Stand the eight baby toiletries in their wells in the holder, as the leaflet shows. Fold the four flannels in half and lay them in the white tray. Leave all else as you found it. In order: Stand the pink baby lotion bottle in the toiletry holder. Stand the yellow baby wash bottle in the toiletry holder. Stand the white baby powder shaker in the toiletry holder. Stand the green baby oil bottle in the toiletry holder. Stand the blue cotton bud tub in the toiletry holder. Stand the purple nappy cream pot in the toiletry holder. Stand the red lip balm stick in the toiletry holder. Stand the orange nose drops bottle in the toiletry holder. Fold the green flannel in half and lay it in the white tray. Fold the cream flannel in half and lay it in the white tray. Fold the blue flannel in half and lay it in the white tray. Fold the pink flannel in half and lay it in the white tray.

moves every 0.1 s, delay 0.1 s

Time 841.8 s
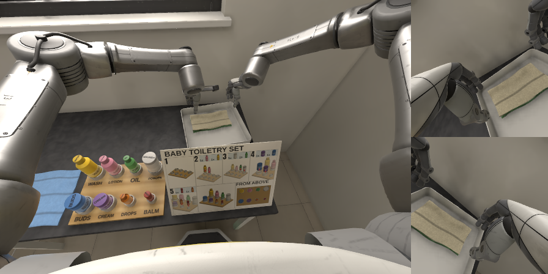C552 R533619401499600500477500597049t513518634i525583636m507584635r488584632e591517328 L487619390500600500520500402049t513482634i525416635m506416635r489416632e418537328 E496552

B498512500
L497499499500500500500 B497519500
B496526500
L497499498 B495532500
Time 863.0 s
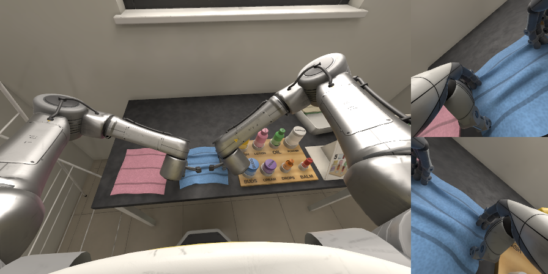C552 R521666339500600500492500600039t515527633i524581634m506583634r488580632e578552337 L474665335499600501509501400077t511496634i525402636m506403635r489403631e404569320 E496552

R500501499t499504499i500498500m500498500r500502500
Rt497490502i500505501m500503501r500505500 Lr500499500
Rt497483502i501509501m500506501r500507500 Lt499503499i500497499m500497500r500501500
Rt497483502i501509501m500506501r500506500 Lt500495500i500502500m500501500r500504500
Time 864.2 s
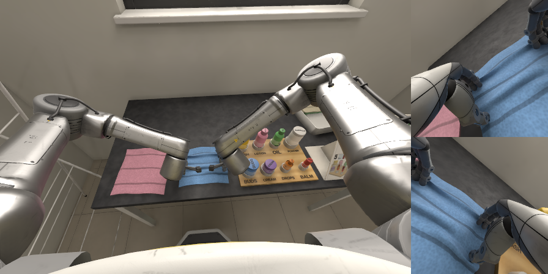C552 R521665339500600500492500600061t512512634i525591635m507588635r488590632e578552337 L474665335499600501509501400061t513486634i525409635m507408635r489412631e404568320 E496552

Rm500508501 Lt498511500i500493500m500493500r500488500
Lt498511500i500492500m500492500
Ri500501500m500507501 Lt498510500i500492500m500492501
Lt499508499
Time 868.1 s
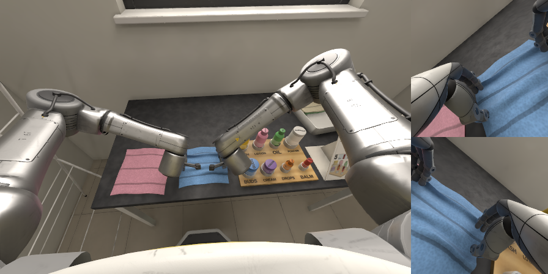C552 R521662339500600503492498600034t514525634i525575636m506575635r488575632e578550336 L474661337500600502508502400040t514477634i525422635m506421635r489422631e402565320 E496552

Ri500496500m500496500 L500499500i500505500m500505500r500505500
R501499498t501504500 L500499500t501497500i500505500m500505500r500505500
R501499498501500500500i500498500 L500499501t501496500i500505500m500505500
Rt500499500i500499500 L499499501501500500500i500503500m500503500
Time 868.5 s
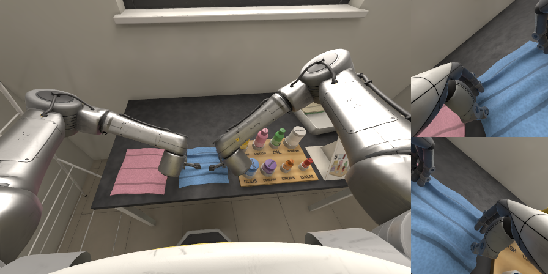C552 R521661338500600503492497600026t515529634i525571636m506572635r488573632e578550336 L474661338500600503508503400029t515473634i525428636m506428635r489427631e402565320 E496552

R500502499t500501500i500499500 L499501500t500499500i500501500m500501500
R500504499i500501500 L500504499t500494499i500504499m500502499
R500504499 L500505499t500498500i501500500m500501500
R500503500 L500504499t500497500i500502500m500501500
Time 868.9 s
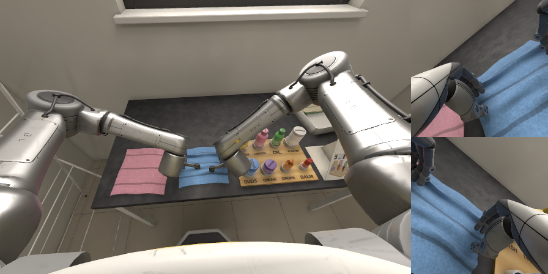C552 R521663338500600503492497600026t515530634i525572636m506572635r488573632e578552336 L473663338500600503508503400024t515469634i525430635m506429635r489427631e402566320 E496552

R500502500 L500502499t500501500i500498500m500499500
Lt500501500m500499500
hold
R500499499
hold
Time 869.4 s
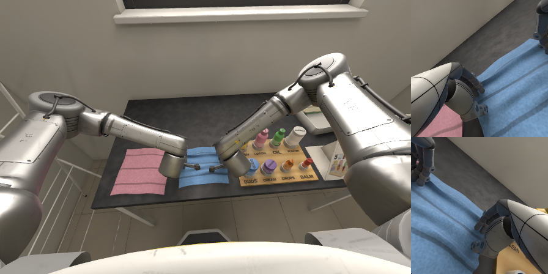C552 R521664338500600503492497600026t515530634i525572636m506572635r488573632e578552336 L473663338500600503508503400026t515470634i525428635m506428635r489427631e403567320 E496552

R500502499 L500502499
R500504499 L500503499
R500505499 L500503499
R500505499 L500503499
hold
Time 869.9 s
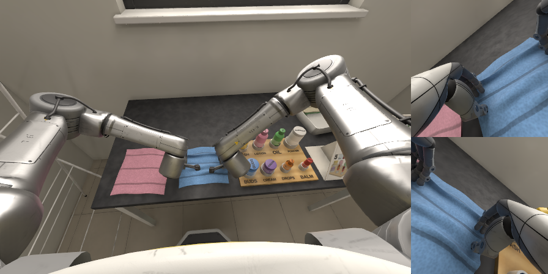C552 R521665339500600503492497600026t515529634i525572636m506572635r488573632e578554336 L473665338500600503508503400026t515470634i525428635m506428635r489427631e403568320 E496552

R500502499i500499500
R500501499 L500501499
hold
R500502499 L500501499t500501501
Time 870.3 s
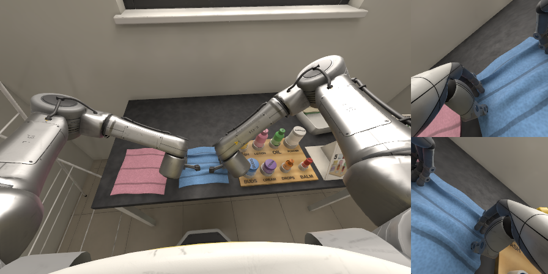C552 R521665339500600503492497600026t515529634i525572636m506572635r488573632e578553336 L473665338500600503508503400026t515470634i525428635m506428635r489427631e403568320 E496552

Ri501499500
L500502499i500500501
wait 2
Ri500499500m500499501r500498500 Lt500499500i500502500m500501500r500502500
Rt500502500i499497499m500499500r500496500 L500501499t500497499i500503499r500504500
R500501498t501508498i499494498m500498499r500493500 Lt501492498i500505498m500502499r500507500
Rt501514497i499491498m500496499 L500502499t501492498i499505498
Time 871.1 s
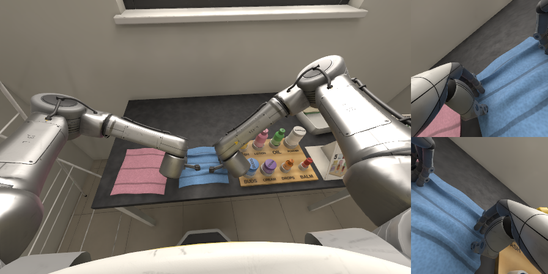C552 R521665339500600503492497600025t515530634i525570635m506571635r488570632e578553337 L473665338500600503508503400024t515469634i525430635m506428635r489430631e403568320 E496552

R500502499t501515496m500496499 Lt501491498i499505499
Rt501514496i499494498m500496499 Lt501486497i499506499m500503500
Rt500510497i499496499m500496499r500498500 Lt501484495i499507498m500504499
Rt499504499m500497499 Lt501488496m500504499
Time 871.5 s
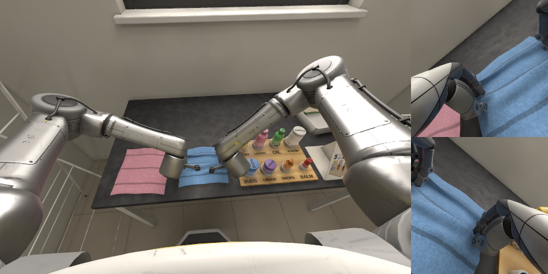C552 R521666339500600503492497600004t518545630i524562633m506568634r489565632e578554336 L473665338500600503508503400007t517457631i524437634m506431634r489435631e403568320 E496552

Rt499499501i500499501m500498500r500498500 Lt499496499i500503500r500502500
R501501498t498497501i501501500r500498500 L500501498t499500500i500502500m500501500
R501502498t498495502i501501501 L500502498t499502501i500501500
Ri500502501m500499500r500498500 Lt499503501m500500501r500501500
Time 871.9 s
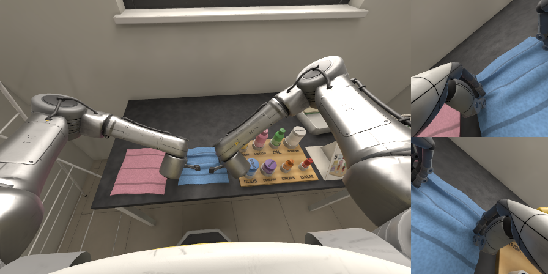C552 R521666339500600504492496600006t517542632i524561634m507567635r489562632e578554336 L473666338500600504508504400006t517457632i524437634m506433634r489437631e403568320 E496552

Rt499495502i500502501 Lt499504502i501499501
R500502498t499495502 Lt499505502i501498501m500499501
Li501499501m500500501
Rt499495502i501503501r500501500 Lr500501500
Ri501504501m500500501r500504500 Lt499503501
Rm500501501r500503499 Lt499498500i500502500m500502500r500502500
Rt499500500i500500501m500499500r500499500 Lt500496499i500503499
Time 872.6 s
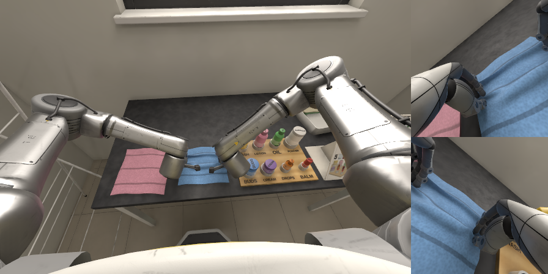C552 R521666339500600504492496600007t517541633i525563634m506568635r489565631e578554336 L473666338500600504508504400007t517458633i524438635m507433635r489438631e403568320 E496552

Rt500504499i499497499m500498499r500497500 L501502498t500497499
Rt500506498i499496499m500497499 Lt500496499i500503499m500503499
Rt500511497i499493498m500496499 Lt500492498i499506499m500504499
Rt501512496m500495499r500499500 Lt500489496i499507498m500505498
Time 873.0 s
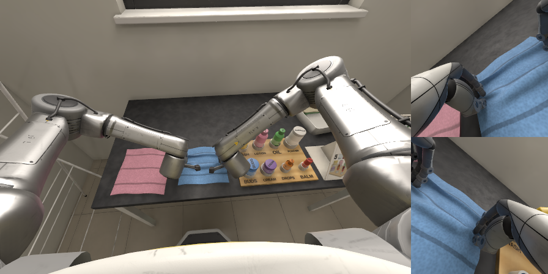C552 R521666339500600504492496600003t518544632i524561634m506567635r489562632e578554336 L473666338500600504508504400005t517457633i525438634m507434635r489439631e403568320 E496552

R501501498t500511496i499493498 Lt501488496i499508498r500501500
Rt500511495i499492497m500494498r500498500 Lt501488495i499509497m500504499r500502500
R500502498t500511496 L500501498t501488495
Rt500511496 Lt501488495
Rt500511496 Lt501489496
Rt500511496 Lt500489496i499508497
Rt500510496 Lt500490496
Rt500510497i499493498 L501502498t500490497
Rt500509497m500496499 Lt500491497i499507498
R501501498t500505498i500496498m500497499r500501500 L501501498t500494498i499505499m500501500r500499500
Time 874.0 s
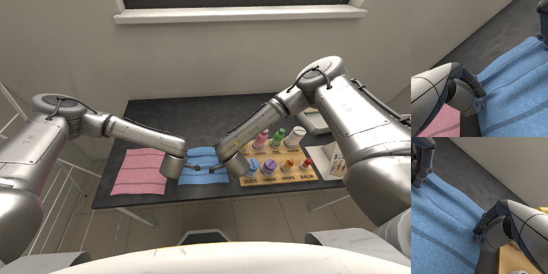C552 R521666339500600504492496600002t518545632i524561635m507566635r489560632e578554336 L473665338500600504508504400003t518457633i525438635m507437634r489441631e403568320 E496552

R501500498t499498500i500500499m500498500r500503500 L501500498t499501500i500501499m500500501r500496500
R500498498t498489502i501506501m500502501r500508500 L501498498t498509501i500494500m500496501r500491500
R500496498t498490502i501504501m500500501r500505500 L500496498t499507502i500497501m500499501r500495500
R501494498t498487502i500507501m500503500r500506500 L500494498t498510501i500494501m500495500r500494500
R501493499t499496501i500502500m500501500r500501500 L500493499t499504500i500498500m500498500r500498500
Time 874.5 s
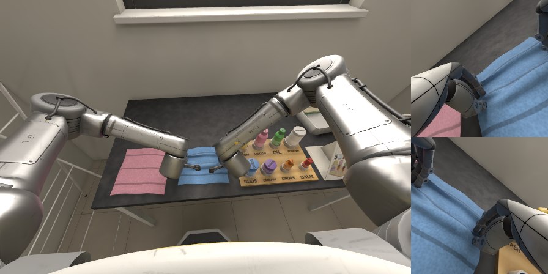C552 R521664338500600503492497600014t516536634i525566635m507567636r489566632e578553336 L473664338500600503508503400013t516464634i525434636m507435635r489434631e403567320 E496552

R500495499t499496500i500504500m500504500r500504500 L500495499t499505500i500495500m500495500r500495500
Rt500501500i500501500m500501500r500501500 Lt500501500i500499500m500499500r500499500
Rt500497500i500504500m500504500r500504500 Lt499504500i500496500m500496500r500496500
R500499499t500499500i500501500m500501500r500501500 Lt500501500i500499500m500499500r500499500
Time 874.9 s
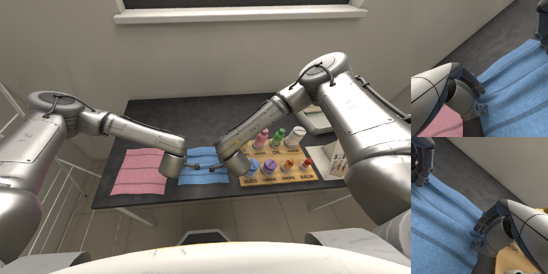C552 R521663338500600503492497600021t515532634i525569635m507570636r488570632e578552336 L473663338500600503508503400022t515468634i525430635m507430635r489430631e402566320 E496552

R500499499501501500500t499496500i500504500m500504500r500504500 L501498499t499504500i500496500m500495500r500495500
R500499498t500499500i500501500m499500500r500501500 L501498499501500501500t500501500i500499500m500498500r500499500
R500499498t499497500i500503500m500503500r500504500 L500499498t499504500i500496500m500496500r500496500
Rt500499500i500501500m500501500r500501500 Lt500501500i500499500m500499500r500499500
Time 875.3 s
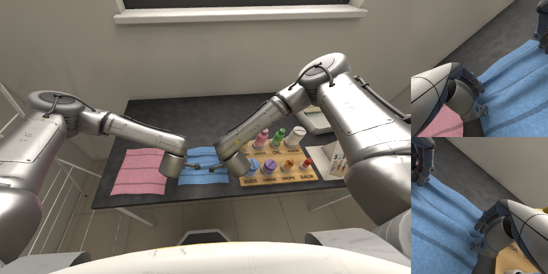C552 R521663338500600504492496600027t515529634i525573635m506572636r488573632e578552336 L473663338500600504508504400028t515471634i525427635m507427635r489426631e403566320 E496552

Rt499496500i500504500m500504500r500504500 Lt499504500i500496500m500496500r500496500
R500499498t500499500i500501500m500501500r500500499 L500499499t500501500i500499500m500499500r500499500
Rt499497500i500503500m500503500r500503500 Lt499504500i500496500m500496500r500496500
R500499499501500501500t499494500i500505500m500506500r500506500 Lt499507500i500493500m500494500r500494500
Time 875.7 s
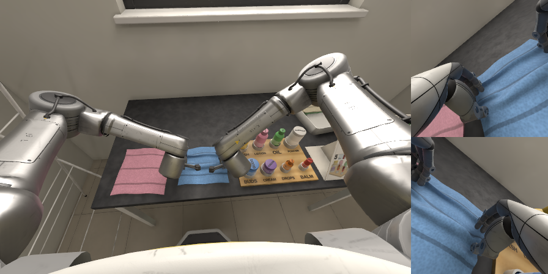C552 R521663338500600504492496600033t515526634i525576635m507575636r488576631e578552336 L473663337499600504508504400035t514475634i525424635m507423635r489423632e403566320 E496552

R500499499t499491500i500509500m500509500r500509500 L500499498501501500500t499509500i500491500m500491500r500491500
Rt499492500i500508500m500508500r500508500
R500500498 L500500498
R500502499 L500502499
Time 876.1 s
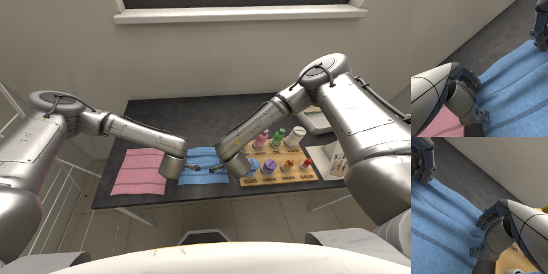C552 R521663338499600505493495600050t513518634i525584635m507585636r488585631e578552336 L473662337500600505507505400052t513483634i525415635m507415635r489414632e403566320 E496552

R500503499 L500503499
R500502499 L500502499
R500501499 L500501499
hold
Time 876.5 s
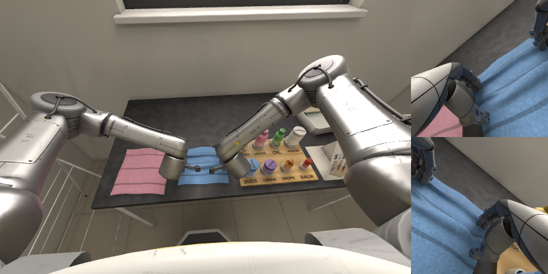C552 R521664338499600505493495600052t513517634i525585635m507586636r488586631e578553336 L473664337499600505507505400053t513483634i525415635m507414635r489414632e403567320 E496552

hold
hold
R501502499 L500502499
R501504499 L500504499500499500500
R500505499 L500505499
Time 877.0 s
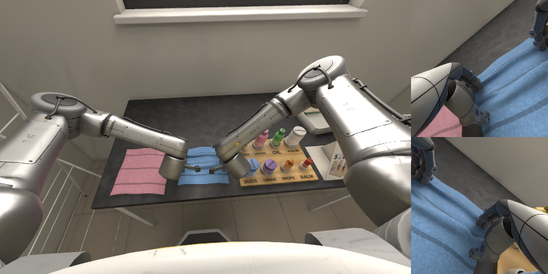C552 R521665338499600505493495600052t513517634i525585635m507586636r488586631e578554336 L473665337499600505507505400053t513483634i525415635m507414635r489414632e403568320 E496552

R500505499 L500505499
R500504499 Lm499500500
R500502500t500499500
L501503500
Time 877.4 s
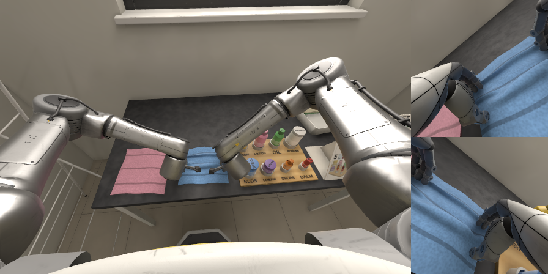C552 R521665338500600504492496600052t513517634i525585635m507586636r488586631e578554337 L473665338499600505508505400052t513483634i525415635m506414635r489414632e403569321 E496552

L501502500t500501500
R500501499t500499500
L500502499t500501501
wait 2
Lm501499501
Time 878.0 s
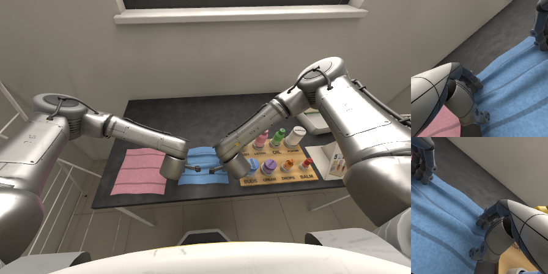C552 R521665338499600504492496600052t513517634i525585635m507585636r488586631e578554336 L473665338499600504508504400053t513484634i525415635m507415635r489414632e403568320 E496552

L500502499
R500502499t500498500 Lt500501500
Rt500501500i500499500m500499500r500499500 Lt500499500i500501500m500501500r500501500
Rt500504500i500498500r500496500 Lt500496500i500502500r500505500
Rt500508499i500495499m500497499r500494500 Lt501491499i500505500m500503500r500506500
Rt501511499i499494499m500496499 Lt501490498m500503499r500505500
R500501500t501512499i499495500r500497500 Lt501489498i500505499m500503499r500504500
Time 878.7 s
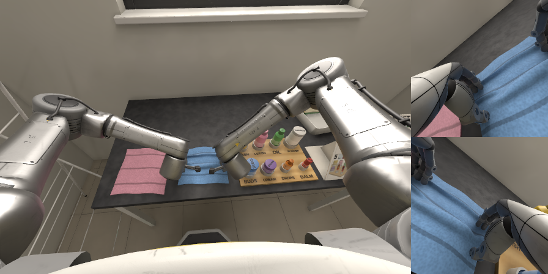C552 R521665338500600504492496600047t513519634i525581635m507583635r488580631e578555337 L473665338499600504508504400047t513482634i525419635m507417635r489420632e403568321 E496552

Rt501514499i500495500m500496500r500498500 Lt501490498i500504499m500503499r500503500
Rt501511499r500497500 Lt500494500i500502500m500502500r500503500
Rt500506499m500497500r500496500 Lt500496500
Rt500504499m500497500r500496500 L500502500t500498500i500499500r500502500
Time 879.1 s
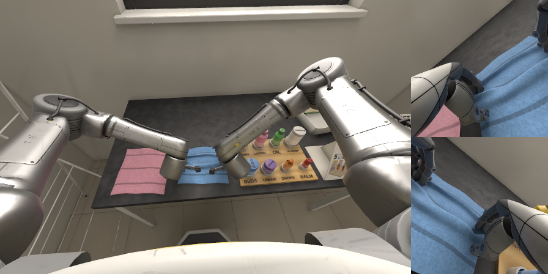C552 R521665338499600504492496600036t514525633i525576635m507579635r488576631e578555336 L473665338499600504508504400041t514478634i525422635m507420635r489423632e403568320 E496552

Rt500502500m500498500r500497500 Lt500498500m500501500
R500502501t500502500i500501500r500498500 Lt500498500i500499500
Rt500501500m500500501r500501500 Lt500499500r500499500
Rt500499500i500503500m500502500r500504500 Lt500500501i500499501m500500501r500497500
R500501500t499497500i500504500m500503500r500507500 Lt500501501i500498501r500495500
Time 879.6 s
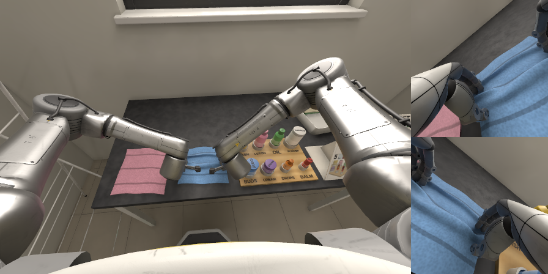C552 R521665338499600504492496600037t514524633i525577635m507578635r488576631e578555336 L473665338499600504508504400042t514478634i525421635m507420635r489423632e404568321 E496552

Rt499496501i500503501 Lm500499500
Ri500502501 Lt500501500
Rt500498501i500500501m500500501r500499500 Lt500499500i500501500m500501500r500501500
R500502499t500502500i500498500m500499500r500496500
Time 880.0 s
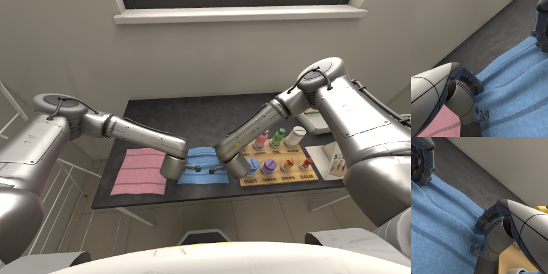C552 R521665338499600504493495600040t514524634i525580636m507580635r488580631e578555336 L473665338499600504508504400042t514479634i525420636m507420635r489420632e403568320 E496552

Rt500507499i500496499m500498500r500494500 Lt500497499i500503499m499500500r500503500
Rt500506499r500495500 L500502499t501492499i500505499m500501500r500505500
R500501500t500506499 Lt501490499i500506499m500502500
Rt501510498i500496499m500497499 Lt501484497i499507499m500504499
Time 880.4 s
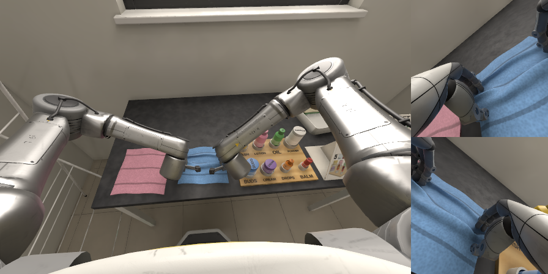C552 R521665338499600504492496600036t515526634i525577635m507579635r488574631e578555336 L473665338499600504508504400037t514477634i525425635m507421635r489425632e403568321 E496552

Rt501512498i500495499m500496499 L500503500t502481496i499508498m500505498r500502500
Rt501516497i499493499m500495499r500499500 Lt501482496i499507499m500505499r500502500
R500501500t501514497i499494499m500496499r500498500 Lt500490498r500503500
R500501500t500507499m500496500r500497500 Lt499495500r500503500
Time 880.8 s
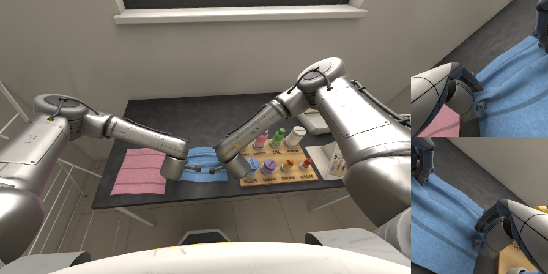C552 R521666338499600505492495600017t517539631i524570634m507575634r489573631e578555336 L473666338499600505508505400017t517461631i524431634m506425634r489427632e404569320 E496552

R500501499t499500500i500499500r500496500 Lt499501501i500502500m500502500r500504500
Rt498496501i501501501 Lt498503501i501500500
Rt498495501r500497500 L500502498t498505502m500502501r500503500
R500502499t498494502i500502501m500499500 Lt498506502i500499501
Rt498494502i500502501 L500503498i500499501
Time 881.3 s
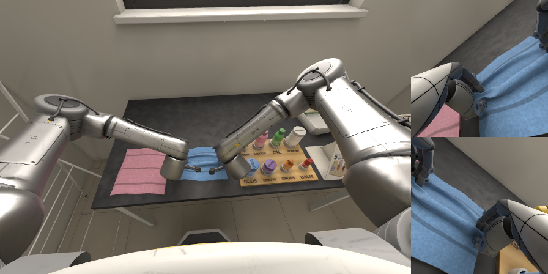C552 R521666338499600505493495600016t517539632i524569634m507573634r489568631e578555336 L474666338499600505508505400017t517462632i524432635m506427635r489432632e404569320 E496552

Rt498493502i500503501 L500503498500500500500r500501500
R500502498 Lr500502500
Rr500501500 Lt499507502r499500500
Rt498491502i500504501m500500501r500504500 Lt498509502i501496501m500500501r500496500
Rt498489503m500501501r500506500 L500502498t498510502i501494501m500499500r500493500
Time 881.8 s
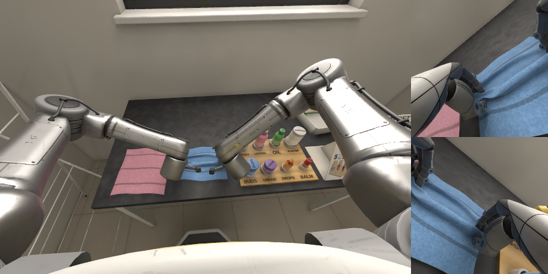C552 R521666338499600505493495600017t517538632i524570635m507573635r489571631e578555336 L474666338499600506508506400017t517463632i525431635m506427635r489431632e404569320 E496552

Rt498488503i501504501 Lt498511502r500493500
Rt498487503i501504501 Lt498512502i500494501r500496500
R500501498t498487503i501503501m500500501r500499500 Lt498511502i500497500m500501500r500500499
Rt497485503 Lt498512503i500497501r500502500
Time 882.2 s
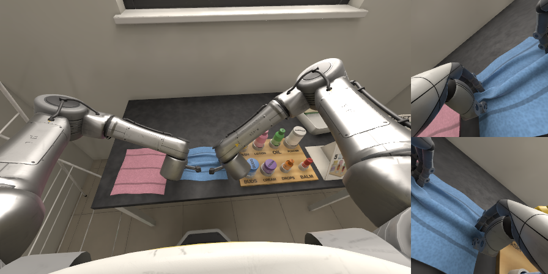C552 R521665338499600505493495600020t516536633i525572635m506573635r489574631e578555336 L474665338499600505508505400021t516465633i525428635m506427635r489426631e404569320 E496552

Rt498490502i500501500m500499500 L499503497t498508502i500499501
Rt499496501i500499500r500496500 Lt499505501m500499500r500503500
Rt500502499i500496499m500498499r500494500 L499503497t500498500i500503499m500502500r500505500
Rt500506499i499494499m500497499 Lt500492498i500507498m500504499
Rt500507498 Lt501488497i499509498m500505499
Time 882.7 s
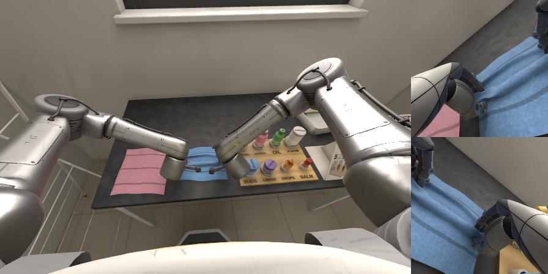C552 R521666338499600505493495600017t516537633i525569635m506572635r489568631e578555336 L474665338500600505508505400019t516463633i525429635m506427635r489432631e404569320 E496552

Rt500511497i499493498m500495499 Lt501487496i499509498m500506499
R500501499t501512496i499493498m500495499r500499500 Lt500489496i499507498m500505499r500502500
R500501499t500510497r500498500 Lt500491497i499507498m500505499
Rt500507498i500495499m500496499 Lt500493498m500505499r500502500
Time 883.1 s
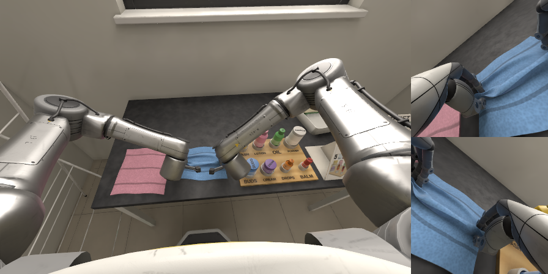C552 R521666338499600505492495600006t518544631i524564634m506569634r489567631e578555336 L473666338500600505508505400008t518456631i524433634m506430635r489433631e404569320 E496552

R500502498t500507498r500498500 Lt500493498
Rt500506498m500496499r500498500 Lt500493498i500507498r500501500
Rt499504499i500496499 L499503498t499495498r500502500
Rt499502500i500497500m500497500 Lt499496499i500506499
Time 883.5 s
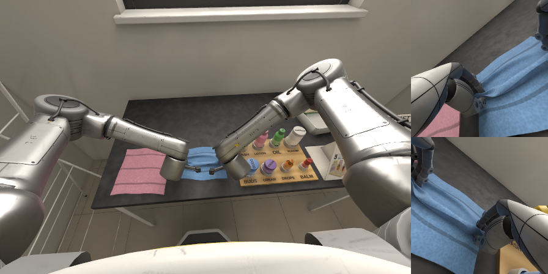C552 R521666338499600505493495600005t518544631i524564634m507568634r489564632e578555336 L473666338500600506508506400007t518455631i525434635m506431635r489436631e404569320 E496552

Rt499501500i500498500 L500503498t499497499i499505499
Rt499502499r500498500 Lt499496499i499506499
Rt500505499i499496499m500496499 Lt500492498i499507498m500506499
R500501498t500506498m500495499 Lt500492497i499508497
Rt500509497i499494498 Lt500491497m500506498r500501500
Rt500510496i499493497m500494498r500499500 Lt500491497i499509497
R500502498t500510496 Lt500491497
Rt500510496 L499502498t500491497
Rt500510497 Lt500491496m500506498
Rt500510497 L499503498t500491496
Rt500510497 Lt500491496
